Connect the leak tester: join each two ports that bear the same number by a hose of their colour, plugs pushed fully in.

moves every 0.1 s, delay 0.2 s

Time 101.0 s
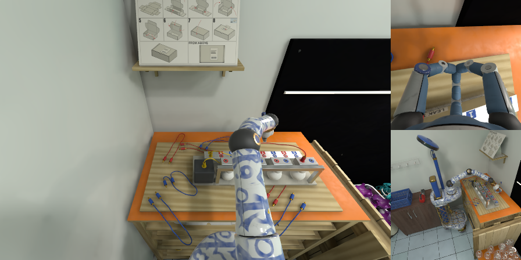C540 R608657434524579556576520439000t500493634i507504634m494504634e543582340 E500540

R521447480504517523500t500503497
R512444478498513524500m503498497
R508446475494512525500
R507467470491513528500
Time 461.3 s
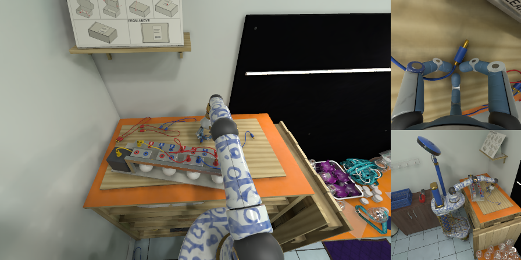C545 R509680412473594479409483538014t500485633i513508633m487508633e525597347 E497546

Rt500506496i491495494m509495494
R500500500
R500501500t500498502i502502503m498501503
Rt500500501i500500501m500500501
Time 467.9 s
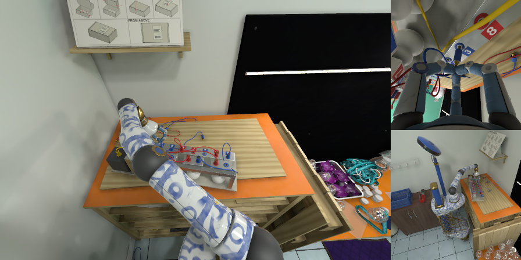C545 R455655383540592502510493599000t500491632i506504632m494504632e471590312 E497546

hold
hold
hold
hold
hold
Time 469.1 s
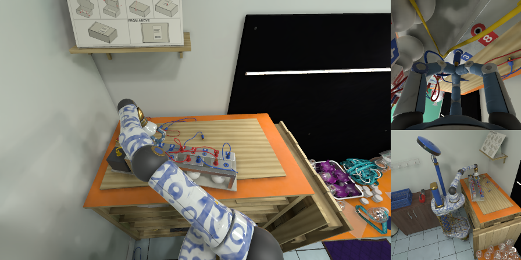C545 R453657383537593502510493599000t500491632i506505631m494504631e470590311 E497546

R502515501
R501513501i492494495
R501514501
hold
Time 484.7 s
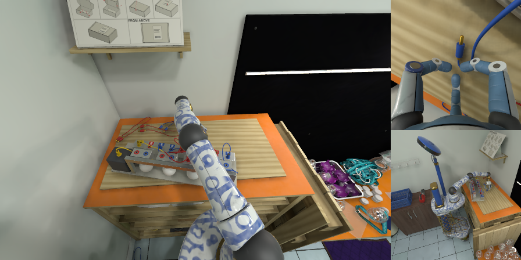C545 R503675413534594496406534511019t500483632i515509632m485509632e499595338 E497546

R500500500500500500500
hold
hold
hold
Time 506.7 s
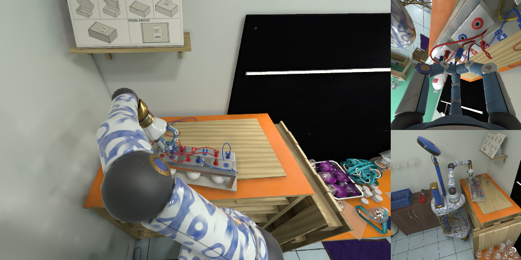C545 R476624353546589502499498600000t500495634i507504633m493504635e480554279 E497546

R499504498
R498508496
R496508496e495504496
R496506496
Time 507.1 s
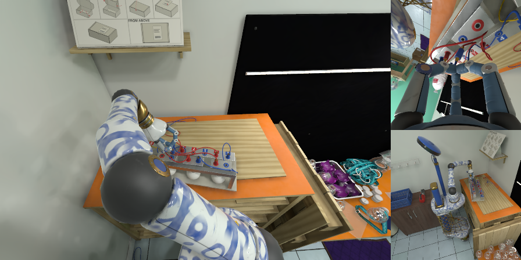C545 R475626352546589502499498600000t500495634i507504633m493504635e480554279 E497546

R497503497
R498502498
R499502500
R501502501
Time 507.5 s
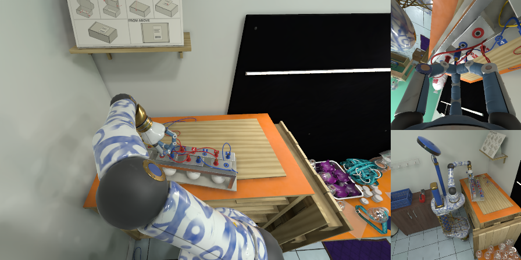C545 R474628351547588502499498600000t500495634i507504633m493504635e479556277 E497546

R502502501
R501503501500500501500
R501503501500499503500
R501501502499499505500
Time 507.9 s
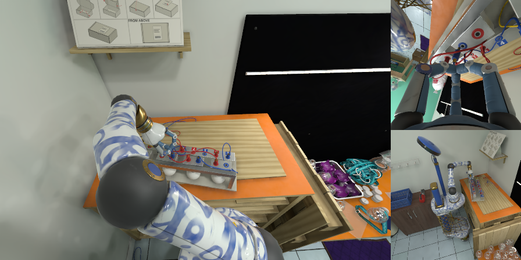C545 R474629351546589502499498600000t500495634i507504633m493504635e478556278 E497546

R501501503499500506500
R500501504500500506500
hold
hold
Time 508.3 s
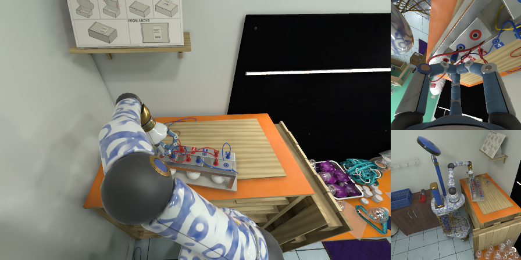C545 R474629352539592502499499600000t500495634i507504633m493504635e481553279 E497546

hold
hold
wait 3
R501496500
R501491500
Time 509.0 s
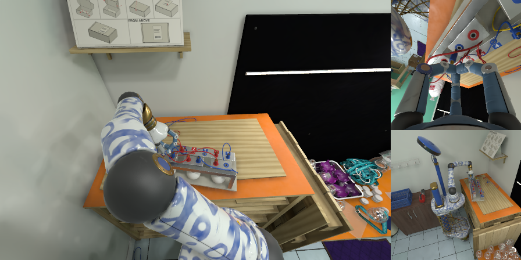C545 R474629353538592502499498600000t500495634i507504633m493504635e482553279 E497546

R500489500
R500490500
R500494500
hold
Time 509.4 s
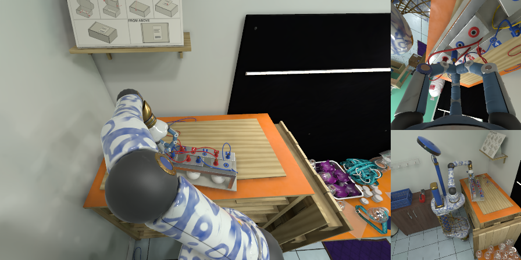C545 R474626353538593502498498600000t500496634i507504633m493504635e483552278 E497546

hold
hold
hold
hold
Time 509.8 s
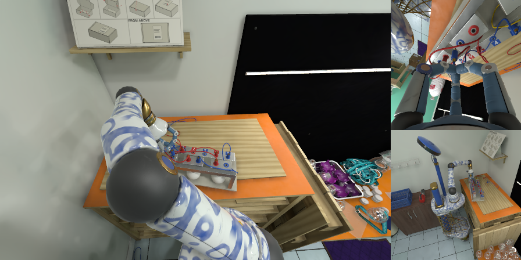C545 R474625353538592502499498600000t500496634i507504633m493504635e483552279 E497546

hold
R493504502
R486508504
R489507503
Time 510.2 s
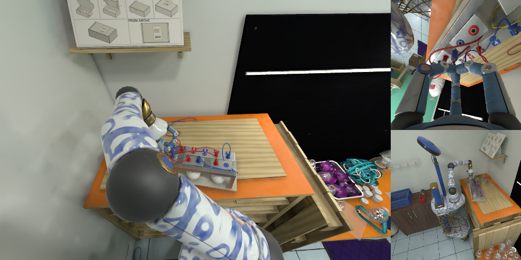C545 R474625353538592502499498600000t500496634i507504633m493504635e482552279 E497546

hold
R501499499500500501500
hold
R500500500
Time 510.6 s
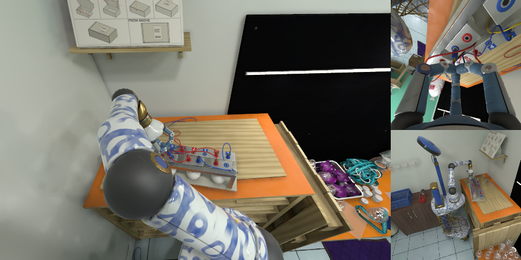C545 R470627354538592502499498600000t500496634i507504633m493504635e481554280 E497546

hold
hold
hold
R504500503
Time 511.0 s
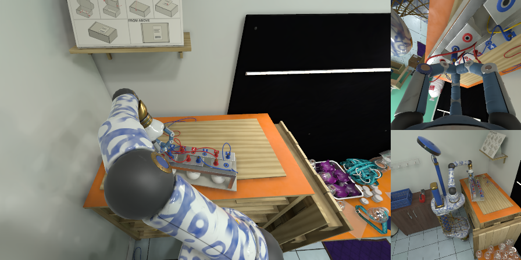C545 R470627353537593502499498600000t500496634i507504633m493504635e481554280 E497546

R507500505
R504501502
R499501498
R497501497
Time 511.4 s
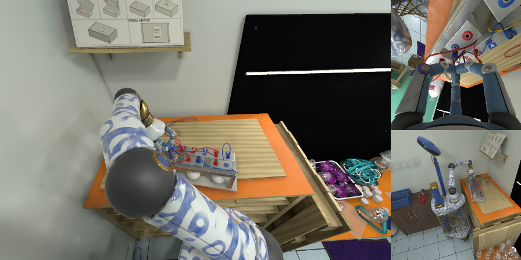C545 R472627355537593502499498600000t500496634i507504633m493504635e481554281 E497546

R497502499
R499502500
R502502500
R503503500
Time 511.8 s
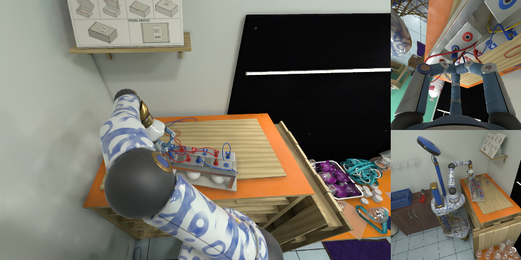C545 R471628354537593502499498600000t500496634i507504633m493504635e481554280 E497546

R503503500
R504502499
R505502498
R505502498
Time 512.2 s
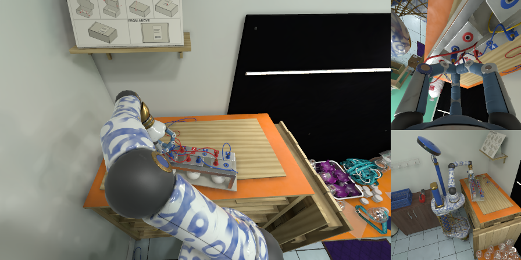C545 R472629354537593502499498600000t500495634i507504633m493504635e481554280 E497546

R505502498
R503501498
hold
hold
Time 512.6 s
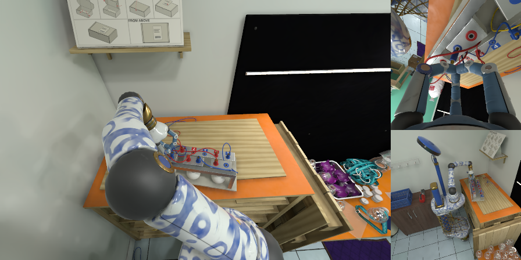C545 R474630353537593502499498600000t500495634i507504633m493504635e482553279 E497546

hold
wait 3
R500503500
R500507501
R501510501
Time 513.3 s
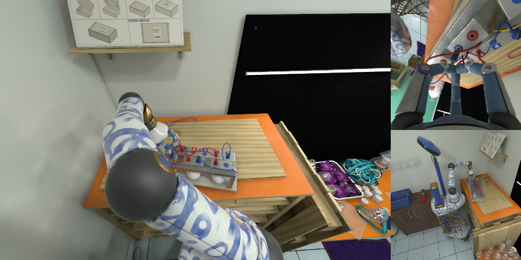C545 R474630353537593502499498600000t500495634i507504633m493504635e482553279 E497546

R501511500
R501510500
R501509501
R501508500
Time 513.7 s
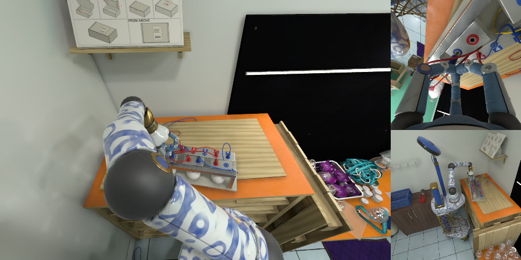C545 R474635353538593502499498600000t500496634i507504633m493504635e481554280 E497546

R500508500
R499508500
R499509500
R498510500
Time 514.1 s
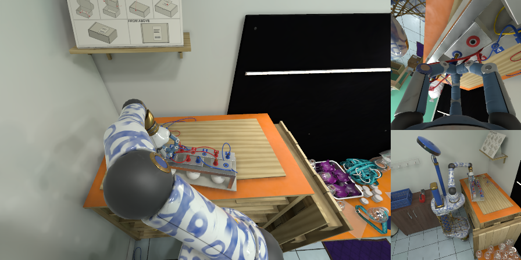C545 R474637353538593502499498600000t500496633i507504633m493504635e480555281 E497546

R498511500
R497512498
hold
Rt500508495
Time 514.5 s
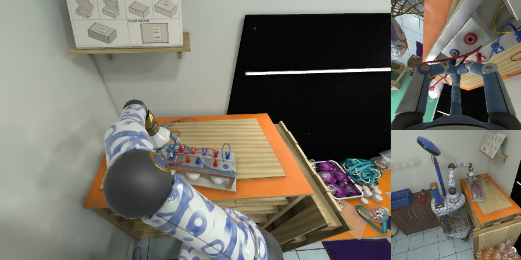C545 R475637354538593502499498600000t500496632i507505632m493505634e479555281 E497546

hold
hold
hold
hold
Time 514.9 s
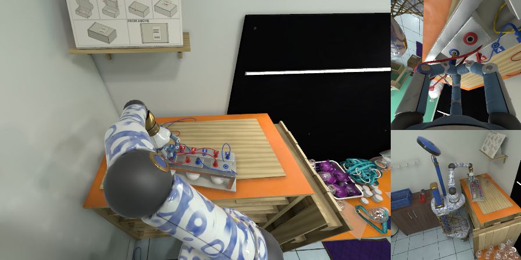C545 R475638354538593502499498600000t500497632i507505632m493505634e479555281 E497546

hold
hold
hold
hold
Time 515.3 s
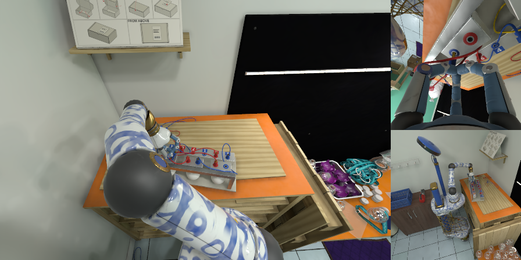C545 R475637354538593502499498600000t500497632i507505632m493505634e479555281 E497546

hold
hold
hold
hold
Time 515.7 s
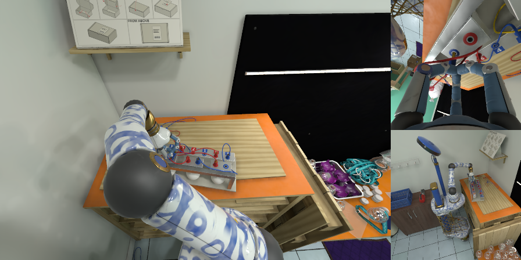C545 R475637354538593502499498600000t500497632i507505632m493506634e479555281 E497546

hold
hold
hold
hold
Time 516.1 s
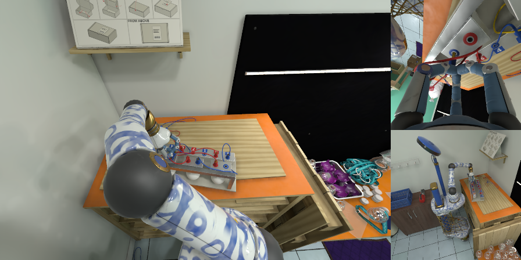C545 R475637354538593502499498600000t500497632i507505632m493506634e479555281 E497546

hold
R497498499
R496495497
R496494496
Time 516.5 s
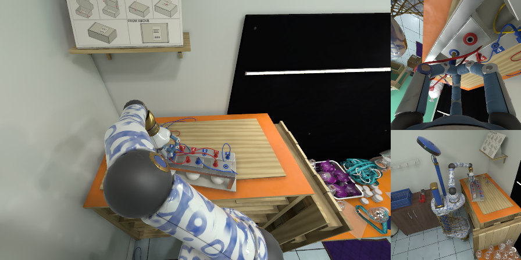C545 R475636354538593502499498600000t500497633i507505633m493505634e480555281 E497546

R498491497
R500488500
R501487500
R501491500
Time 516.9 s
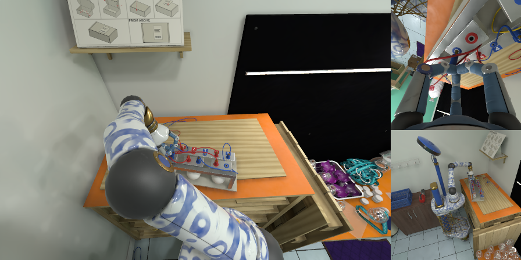C545 R474632353537593502498498600000t500496634i506505633m493505634e482553280 E497546

hold
hold
R500500500
hold
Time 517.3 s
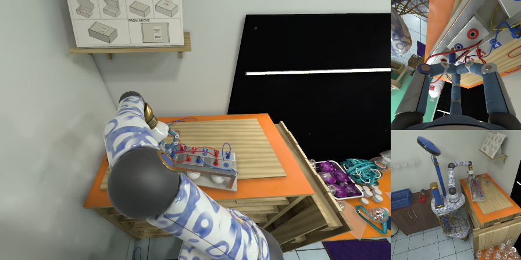C545 R474629353537593502499498600000t500496634i507504633m493504635e483552280 E497546

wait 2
R493498505
R486496508
R489498506
hold
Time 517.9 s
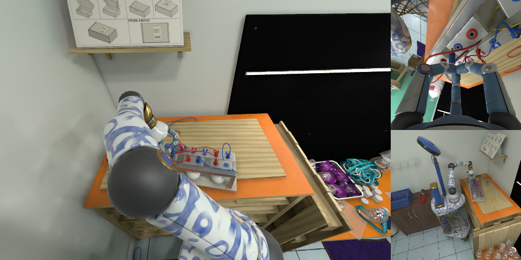C545 R472629355537593502499498600000t500496634i507504633m493504635e481554282 E497546

hold
hold
hold
hold
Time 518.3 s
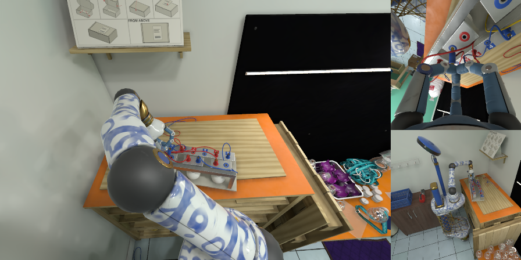C545 R470628355537593502499498600000t500496634i507504633m493504635e481555282 E497546

hold
R505499503
R508499505
R505500502
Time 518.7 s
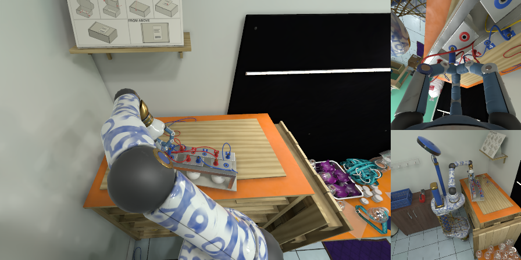C545 R471628356537593502499498600000t500496634i507504633m493504635e481554283 E497546

R499502499
R497502498
R497502499
R499502499
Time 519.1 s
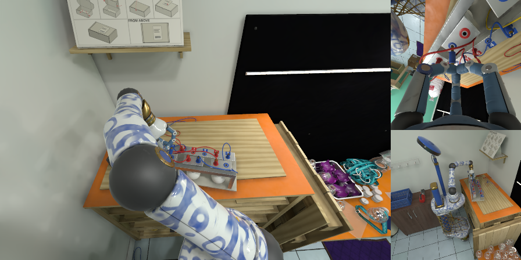C545 R472629356537593502499498600000t500496634i507504633m493504635e481554283 E497546

R501502500
R502502499
R502503498
R501502497
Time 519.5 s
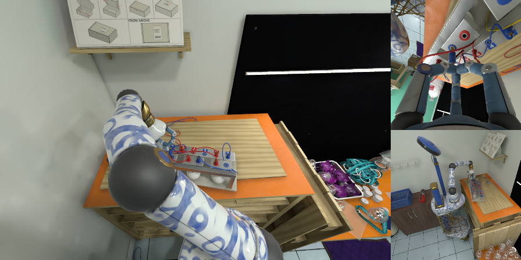C545 R472630356537593502499499600000t500496634i507504633m493504635e481554282 E497546

R501501496
R502501494
R502501494
R501501496
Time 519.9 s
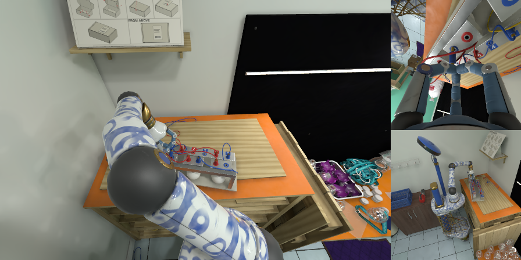C545 R472631354537593502499498600000t500496634i507504633m493504635e482554281 E497546

hold
hold
hold
hold
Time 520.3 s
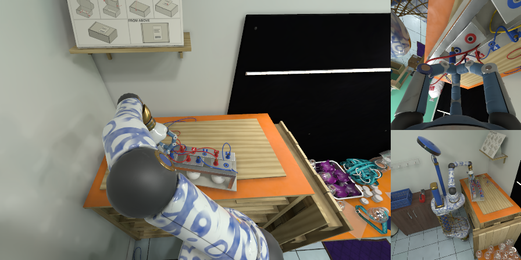C545 R473631353537593502499498600000t500496634i507504633m493504635e482553280 E497546

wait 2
R500496500
R500492500
R500491500
R501492500
R501494500
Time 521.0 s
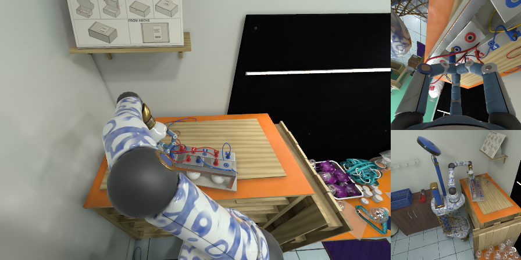C545 R472629353537593502499498600000t500496634i507504633m493504635e483552280 E497546

hold
hold
hold
R500500500
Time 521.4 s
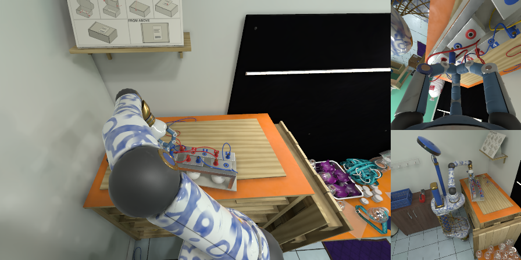C545 R473627353537593502499498600000t500496634i507504633m493504635e483552280 E497546

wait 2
R500495500
R500489500e500499497
R502481502501499501500
R505474507501495502500
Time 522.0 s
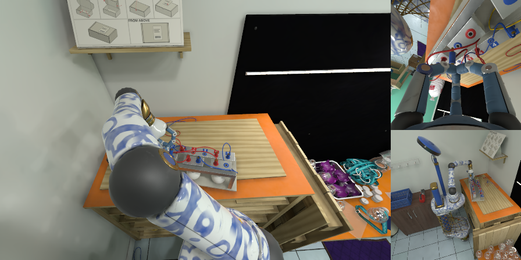C545 R472625353537593502499498600000t500496634i507504633m493504635e483552280 E497546

R512474517502488505500
R519480528504481508500
R524487535506475509500
R526492539508472508500
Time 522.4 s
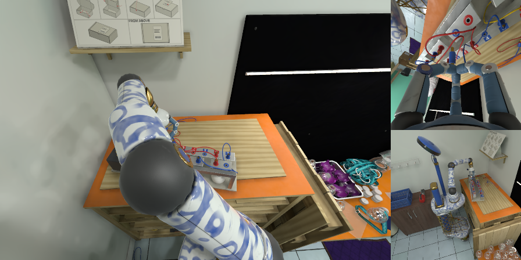C545 R477615361529595511482494598000t500496634i507504633m493504635e492546280 E497546

R527496541510471507500
R529500541511471504500
R531504539511472500500
R532507536512473497500
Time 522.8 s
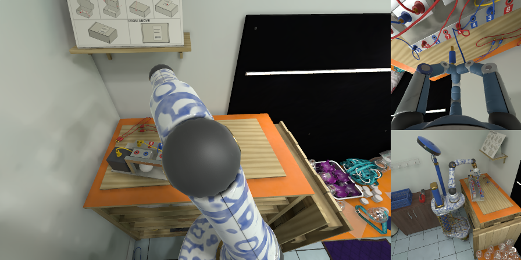C545 R488613379510594531444479580000t500496634i507504633m493504635e506539283 E497546

R533512534511475493500
R535516532510477489500
R535519530510479486500
R535521527509481485500
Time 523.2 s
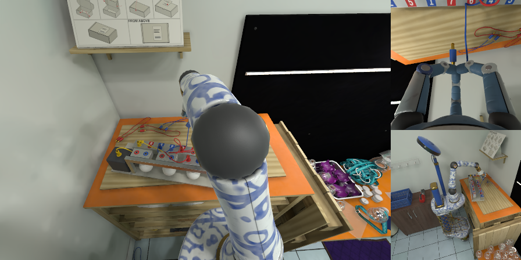C545 R502618395503588548417476550000t500496634i507504633m493504635e512538289 E497546

R535522526508482484500
R534521526508483484500
R526517520506487487500
R517511512504492491500
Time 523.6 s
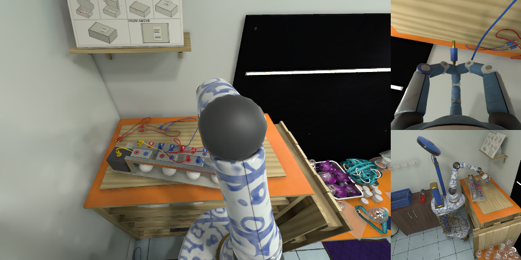C545 R517627407507580560403492522000t500496634i507504633m493504635e514540297 E497546

R509506506502496495500
hold
hold
hold
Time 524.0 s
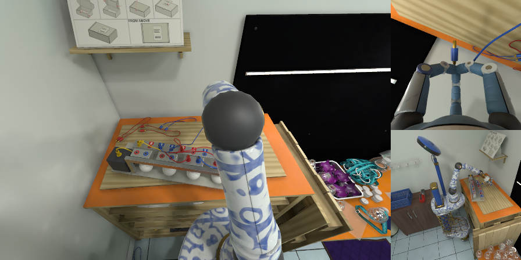C545 R522629411509577563401500515000t500496634i507504633m493504635e515541300 E497546

hold
hold
hold
hold
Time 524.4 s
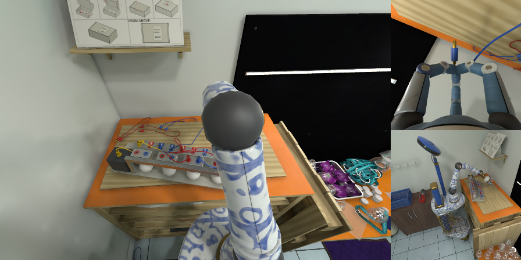C545 R522629411509577563401500515000t500496634i507504633m493504635e515541300 E497546

R500500500
R503503501499499498500
R507508503496498495500
R513516507492496491500e492512517
R520524511489494486500
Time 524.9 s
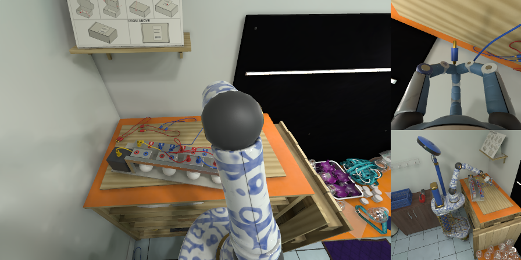C545 R523630411510578562401502514000t500496634i507504633m493504635e515542302 E497546

R525529513486492483500
R527532514484492482500
R527532514484492482500
R527532514483491482500
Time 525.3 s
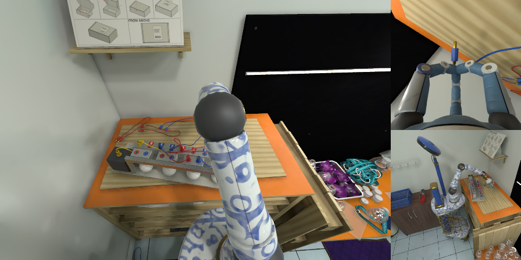C545 R532641416522584549403525501000t500496634i507504633m493504635e511552315 E497546

R527532514483491483500
R526531513483491485500
R522527511485493487500
R516520508489495491500
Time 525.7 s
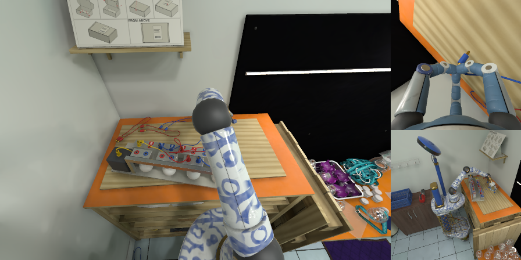C545 R544656421540586531414547479000t500496634i507505633m493504635e511569331 E497546

R509511505494497495500
R504503502498498498500
R501500500
R500500499500500500500
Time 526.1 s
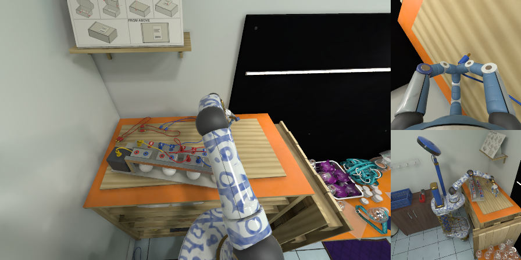C545 R551663424548585521422553466000t500496634i507505633m493504635e513577337 E497546

hold
hold
R500499500
hold
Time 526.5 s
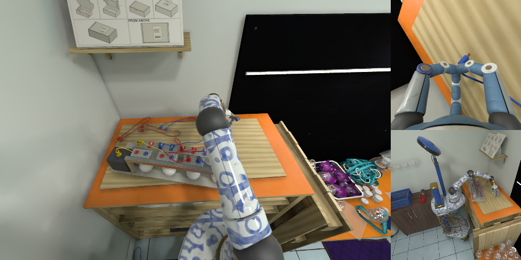C545 R551663424548585521422553466000t500496634i507505633m493504635e513577337 E497546

hold
hold
hold
hold
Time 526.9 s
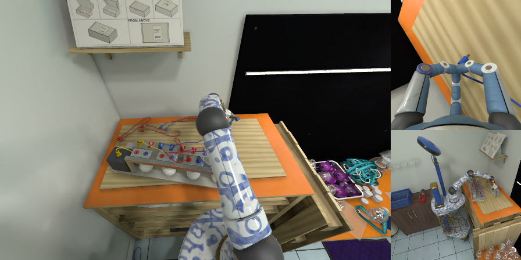C545 R551663424548585521422553466000t500496634i507505633m493504635e513577337 E497546

hold
R501500500t500508494i491494492m512493491
R503500501t500507495i492495494m510494493
R504499502500501499500t500505496i494496495m508495494
